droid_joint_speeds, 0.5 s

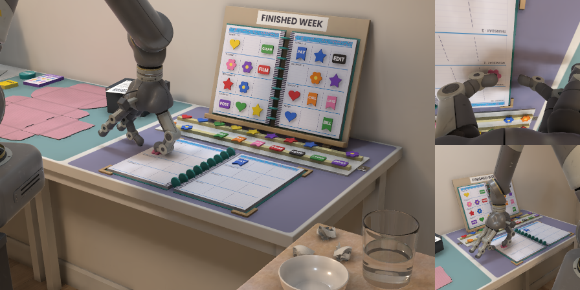R joints 22 25 -7 118 3 43 -116, 482 -195 15, 4 8 -100, 42 90 9, 37, tips 0 -31 156, 30 124 157, 0 30 160, -30 121 160. Torso joints 724. Base. Camera -916 -668 589, 91 20 -36, 21 -98 -2

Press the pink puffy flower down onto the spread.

[-0.03, -0.05, -0.02, -0.09, -0.10, 0.16, 0.02, 0.74, 0.000, -0.003, 0.003, 0.000, 0.000, 0.000, 0.000, 0.000, 0.000, 0.000, -0.005, 0.004, 0.000, 0.000, 0.000, 0.000]
